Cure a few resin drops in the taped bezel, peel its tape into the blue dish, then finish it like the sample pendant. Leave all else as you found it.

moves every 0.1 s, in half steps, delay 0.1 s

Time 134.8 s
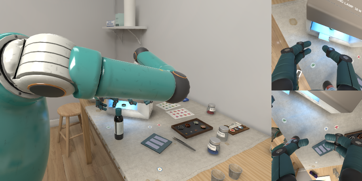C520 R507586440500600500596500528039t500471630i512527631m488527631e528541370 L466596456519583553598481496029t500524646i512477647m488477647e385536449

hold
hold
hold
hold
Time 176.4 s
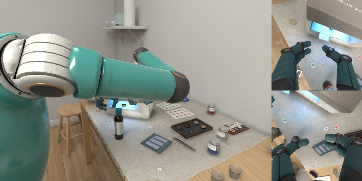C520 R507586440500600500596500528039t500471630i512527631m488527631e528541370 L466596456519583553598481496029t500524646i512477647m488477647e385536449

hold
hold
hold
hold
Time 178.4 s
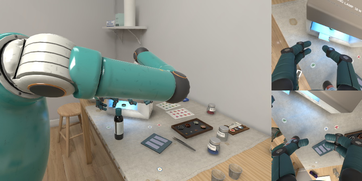C520 R507586440500600500596500528039t500471630i512527631m488527631e528541370 L466596456519583553598481496029t500524646i512477647m488477647e385536449

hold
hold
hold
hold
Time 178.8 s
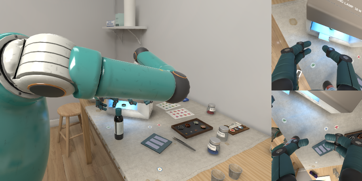C520 R507586440500600500596500528039t500471630i512527631m488527631e528541370 L466596456519583553598481496029t500524646i512477647m488477647e385536449

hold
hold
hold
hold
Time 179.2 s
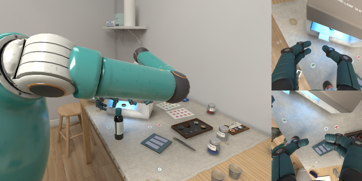C520 R507586440500600500596500528039t500471630i512527631m488527631e528541370 L466596456519583553598481496029t500524646i512477647m488477647e385536449

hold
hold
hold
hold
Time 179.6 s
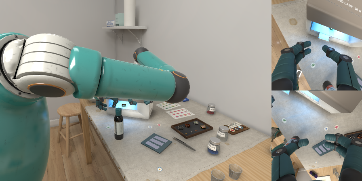C520 R507586440500600500596500528039t500471630i512527631m488527631e528541370 L466596456519583553598481496029t500524646i512477647m488477647e385536449

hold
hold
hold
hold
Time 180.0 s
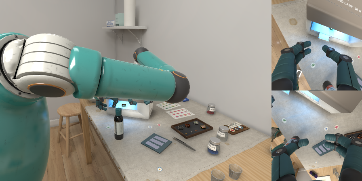C520 R507586440500600500596500528039t500471630i512527631m488527631e528541370 L466596456519583553598481496029t500524646i512477647m488477647e385536449

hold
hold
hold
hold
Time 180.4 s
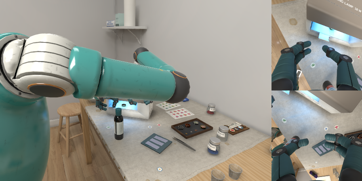C520 R507586440500600500596500528039t500471630i512527631m488527631e528541370 L466596456519583553598481496029t500524646i512477647m488477647e385536449

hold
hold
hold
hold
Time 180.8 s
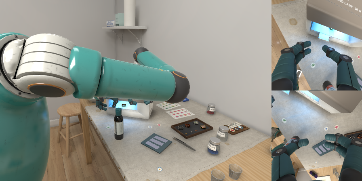C520 R507586440500600500596500528039t500471630i512527631m488527631e528541370 L466596456519583553598481496029t500524646i512477647m488477647e385536449

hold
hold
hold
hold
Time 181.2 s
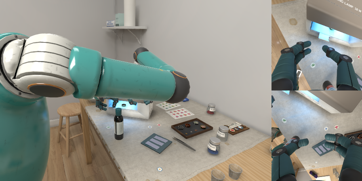C520 R507586440500600500596500528039t500471630i512527631m488527631e528541370 L466596456519583553598481496029t500524646i512477647m488477647e385536449

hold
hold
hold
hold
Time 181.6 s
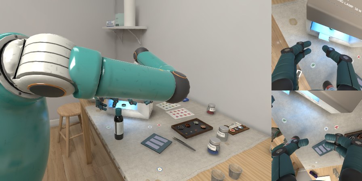C520 R507586440500600500596500528039t500471630i512527631m488527631e528541370 L466596456519583553598481496029t500524646i512477647m488477647e385536449

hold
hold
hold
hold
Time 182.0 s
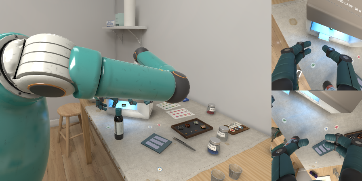C520 R507586440500600500596500528039t500471630i512527631m488527631e528541370 L466596456519583553598481496029t500524646i512477647m488477647e385536449

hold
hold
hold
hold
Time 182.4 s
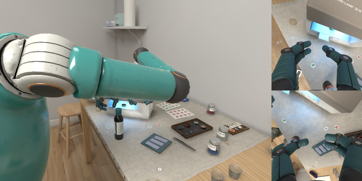C520 R507586440500600500596500528039t500471630i512527631m488527631e528541370 L466596456519583553598481496029t500524646i512477647m488477647e385536449

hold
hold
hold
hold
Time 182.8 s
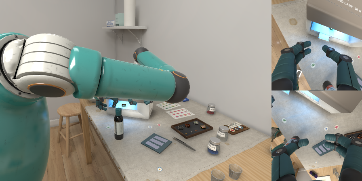C520 R507586440500600500596500528039t500471630i512527631m488527631e528541370 L466596456519583553598481496029t500524646i512477647m488477647e385536449

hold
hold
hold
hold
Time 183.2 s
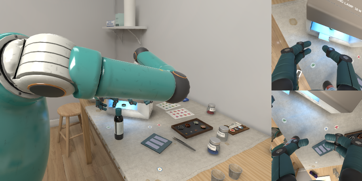C520 R507586440500600500596500528039t500471630i512527631m488527631e528541370 L466596456519583553598481496029t500524646i512477647m488477647e385536449

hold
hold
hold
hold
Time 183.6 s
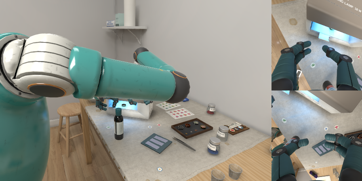C520 R507586440500600500596500528039t500471630i512527631m488527631e528541370 L466596456519583553598481496029t500524646i512477647m488477647e385536449

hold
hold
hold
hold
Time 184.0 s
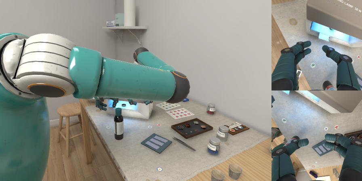C520 R507586440500600500596500528039t500471630i512527631m488527631e528541370 L466596456519583553598481496029t500524646i512477647m488477647e385536449

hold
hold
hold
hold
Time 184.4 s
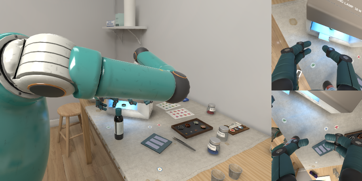C520 R507586440500600500596500528039t500471630i512527631m488527631e528541370 L466596456519583553598481496029t500524646i512477647m488477647e385536449

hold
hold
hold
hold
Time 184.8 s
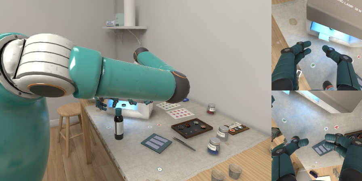C520 R507586440500600500596500528039t500471630i512527631m488527631e528541370 L466596456519583553598481496029t500524646i512477647m488477647e385536449

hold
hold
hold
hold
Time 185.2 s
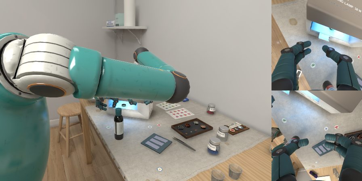C520 R507586440500600500596500528039t500471630i512527631m488527631e528541370 L466596456519583553598481496029t500524646i512477647m488477647e385536449

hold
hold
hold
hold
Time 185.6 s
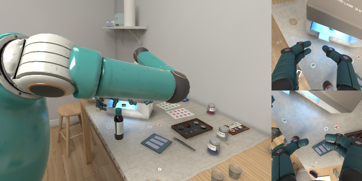C520 R507586440500600500596500528039t500471630i512527631m488527631e528541370 L466596456519583553598481496029t500524646i512477647m488477647e385536449

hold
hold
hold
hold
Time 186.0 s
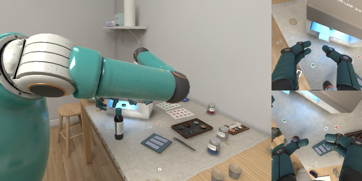C520 R507586440500600500596500528039t500471630i512527631m488527631e528541370 L466596456519583553598481496029t500524646i512477647m488477647e385536449

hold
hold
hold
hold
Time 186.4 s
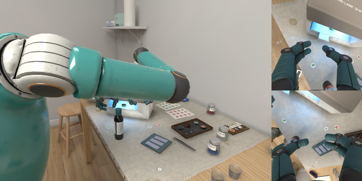C520 R507586440500600500596500528039t500471630i512527631m488527631e528541370 L466596456519583553598481496029t500524646i512477647m488477647e385536449

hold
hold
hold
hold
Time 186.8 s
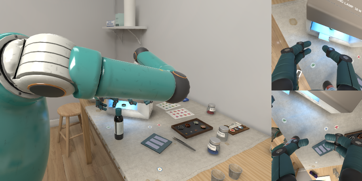C520 R507586440500600500596500528039t500471630i512527631m488527631e528541370 L466596456519583553598481496029t500524646i512477647m488477647e385536449

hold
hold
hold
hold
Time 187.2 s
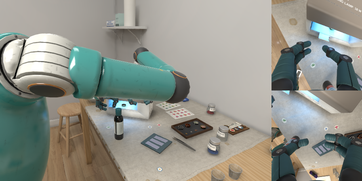C520 R507586440500600500596500528039t500471630i512527631m488527631e528541370 L466596456519583553598481496029t500524646i512477647m488477647e385536449

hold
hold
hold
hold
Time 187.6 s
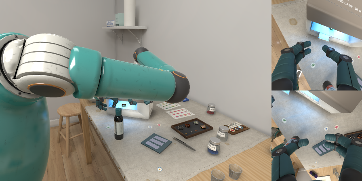C520 R507586440500600500596500528039t500471630i512527631m488527631e528541370 L466596456519583553598481496029t500524646i512477647m488477647e385536449

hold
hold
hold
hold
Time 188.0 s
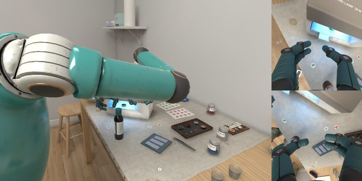C520 R507586440500600500596500528039t500471630i512527631m488527631e528541370 L466596456519583553598481496029t500524646i512477647m488477647e385536449

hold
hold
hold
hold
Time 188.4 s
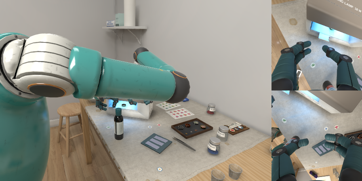C520 R507586440500600500596500528039t500471630i512527631m488527631e528541370 L466596456519583553598481496029t500524646i512477647m488477647e385536449

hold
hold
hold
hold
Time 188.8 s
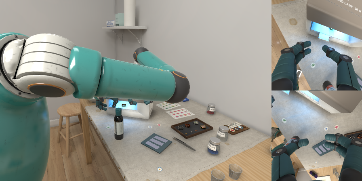C520 R507586440500600500596500528039t500471630i512527631m488527631e528541370 L466596456519583553598481496029t500524646i512477647m488477647e385536449

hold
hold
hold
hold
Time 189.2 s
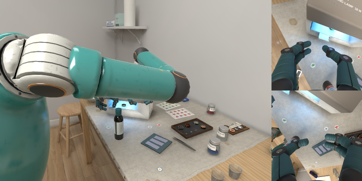C520 R507586440500600500596500528039t500471630i512527631m488527631e528541370 L466596456519583553598481496029t500524646i512477647m488477647e385536449

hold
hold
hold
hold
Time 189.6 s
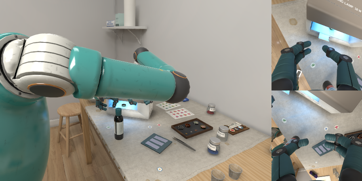C520 R507586440500600500596500528039t500471630i512527631m488527631e528541370 L466596456519583553598481496029t500524646i512477647m488477647e385536449

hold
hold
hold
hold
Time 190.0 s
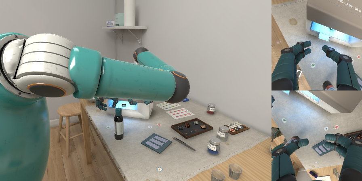C520 R507586440500600500596500528039t500471630i512527631m488527631e528541370 L466596456519583553598481496029t500524646i512477647m488477647e385536449

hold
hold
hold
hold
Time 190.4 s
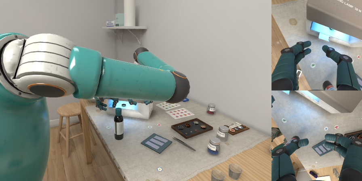C520 R507586440500600500596500528039t500471630i512527631m488527631e528541370 L466596456519583553598481496029t500524646i512477647m488477647e385536449

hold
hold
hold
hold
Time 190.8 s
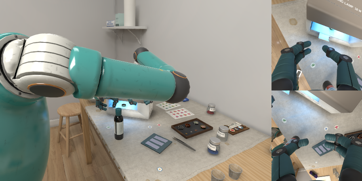C520 R507586440500600500596500528039t500471630i512527631m488527631e528541370 L466596456519583553598481496029t500524646i512477647m488477647e385536449

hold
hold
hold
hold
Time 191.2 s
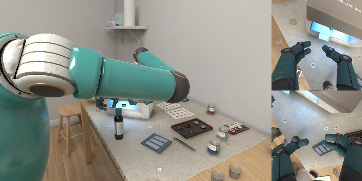C520 R507586440500600500596500528039t500471630i512527631m488527631e528541370 L466596456519583553598481496029t500524646i512477647m488477647e385536449

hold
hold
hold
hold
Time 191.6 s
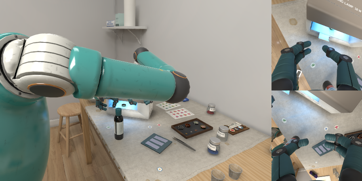C520 R507586440500600500596500528039t500471630i512527631m488527631e528541370 L466596456519583553598481496029t500524646i512477647m488477647e385536449

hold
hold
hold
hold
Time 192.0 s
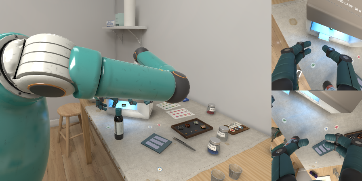C520 R507586440500600500596500528039t500471630i512527631m488527631e528541370 L466596456519583553598481496029t500524646i512477647m488477647e385536449

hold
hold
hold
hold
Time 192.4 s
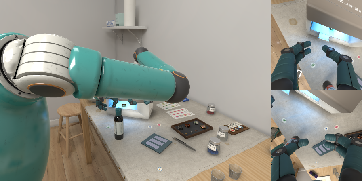C520 R507586440500600500596500528039t500471630i512527631m488527631e528541370 L466596456519583553598481496029t500524646i512477647m488477647e385536449

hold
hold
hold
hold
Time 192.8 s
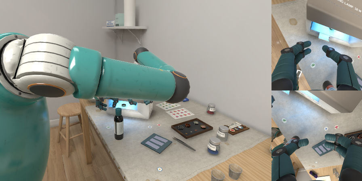C520 R507586440500600500596500528039t500471630i512527631m488527631e528541370 L466596456519583553598481496029t500524646i512477647m488477647e385536449

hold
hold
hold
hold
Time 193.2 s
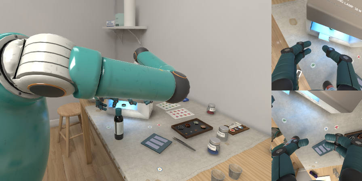C520 R507586440500600500596500528039t500471630i512527631m488527631e528541370 L466596456519583553598481496029t500524646i512477647m488477647e385536449

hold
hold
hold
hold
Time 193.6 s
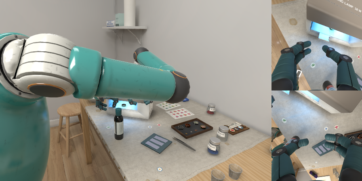C520 R507586440500600500596500528039t500471630i512527631m488527631e528541370 L466596456519583553598481496029t500524646i512477647m488477647e385536449

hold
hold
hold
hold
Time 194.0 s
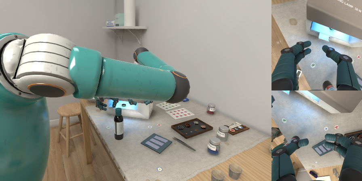C520 R507586440500600500596500528039t500471630i512527631m488527631e528541370 L466596456519583553598481496029t500524646i512477647m488477647e385536449

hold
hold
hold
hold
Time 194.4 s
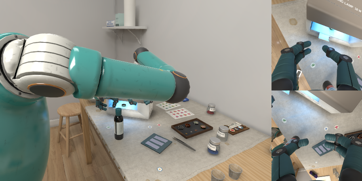C520 R507586440500600500596500528039t500471630i512527631m488527631e528541370 L466596456519583553598481496029t500524646i512477647m488477647e385536449

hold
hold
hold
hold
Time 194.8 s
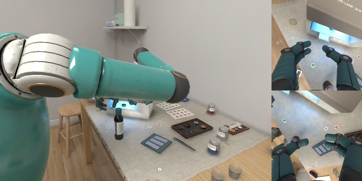C520 R507586440500600500596500528039t500471630i512527631m488527631e528541370 L466596456519583553598481496029t500524646i512477647m488477647e385536449

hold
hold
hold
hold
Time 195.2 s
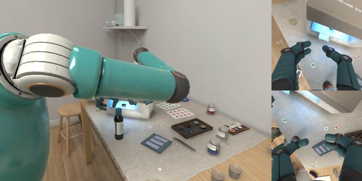C520 R507586440500600500596500528039t500471630i512527631m488527631e528541370 L466596456519583553598481496029t500524646i512477647m488477647e385536449

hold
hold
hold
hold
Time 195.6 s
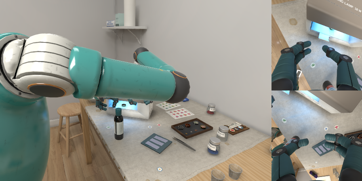C520 R507586440500600500596500528039t500471630i512527631m488527631e528541370 L466596456519583553598481496029t500524646i512477647m488477647e385536449

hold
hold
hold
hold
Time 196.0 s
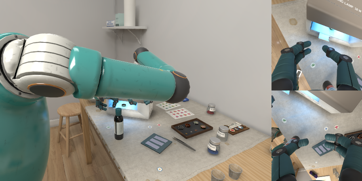C520 R507586440500600500596500528039t500471630i512527631m488527631e528541370 L466596456519583553598481496029t500524646i512477647m488477647e385536449

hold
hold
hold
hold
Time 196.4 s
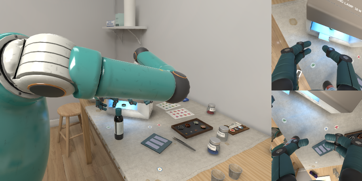C520 R507586440500600500596500528039t500471630i512527631m488527631e528541370 L466596456519583553598481496029t500524646i512477647m488477647e385536449

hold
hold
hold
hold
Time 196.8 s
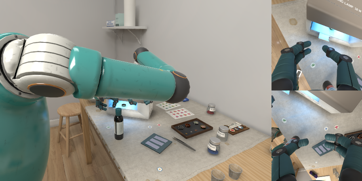C520 R507586440500600500596500528039t500471630i512527631m488527631e528541370 L466596456519583553598481496029t500524646i512477647m488477647e385536449

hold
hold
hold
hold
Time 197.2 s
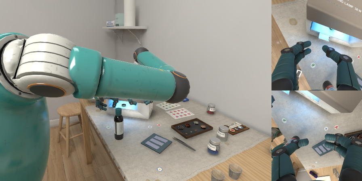C520 R507586440500600500596500528039t500471630i512527631m488527631e528541370 L466596456519583553598481496029t500524646i512477647m488477647e385536449

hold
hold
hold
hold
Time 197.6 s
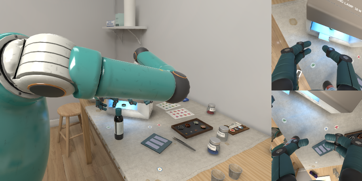C520 R507586440500600500596500528039t500471630i512527631m488527631e528541370 L466596456519583553598481496029t500524646i512477647m488477647e385536449

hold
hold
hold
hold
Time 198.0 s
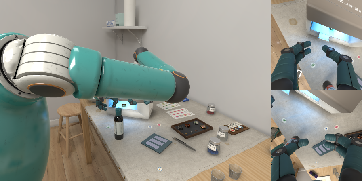C520 R507586440500600500596500528039t500471630i512527631m488527631e528541370 L466596456519583553598481496029t500524646i512477647m488477647e385536449

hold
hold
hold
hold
